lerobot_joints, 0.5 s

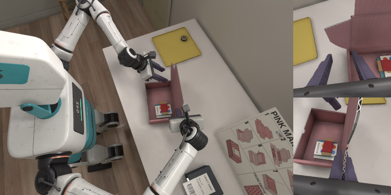R joints 104 34 -100 75 -50 65 -50, 568 -60 108, 6 61 -79, 99 -10 0, 2. L joints 124 39 -115 117 -108 66 82, 547 148 109, 63 -2 -77, -3 -100 0, 55. Torso joints 216. Base. Camera 401 -265 863, 4 38 -93, 98 -20 -4
{"right_j1.pos": 103.9, "right_j2.pos": 33.9, "right_j3.pos": -99.5, "right_j4.pos": 75.2, "right_j5.pos": -50.3, "right_j6.pos": 64.9, "right_j7.pos": -49.8, "right_grip.pos": 2, "left_j1.pos": 123.6, "left_j2.pos": 39.1, "left_j3.pos": -115.3, "left_j4.pos": 117.3, "left_j5.pos": -108.1, "left_j6.pos": 65.6, "left_j7.pos": 81.8, "left_grip.pos": 43, "t1.pos": 215.6, "forward.pos": 0.0, "left.pos": 0.0, "turn_left.pos": 0.0}

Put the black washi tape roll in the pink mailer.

{"right_j1.pos": 104.0, "right_j2.pos": 33.9, "right_j3.pos": -99.5, "right_j4.pos": 75.2, "right_j5.pos": -50.3, "right_j6.pos": 65.0, "right_j7.pos": -49.8, "right_grip.pos": 0, "left_j1.pos": 121.8, "left_j2.pos": 49.8, "left_j3.pos": -119.6, "left_j4.pos": 103.1, "left_j5.pos": -103.5, "left_j6.pos": 59.9, "left_j7.pos": 60.3, "left_grip.pos": 43, "t1.pos": 214.9, "forward.pos": 0.0, "left.pos": 0.0, "turn_left.pos": 0.0}
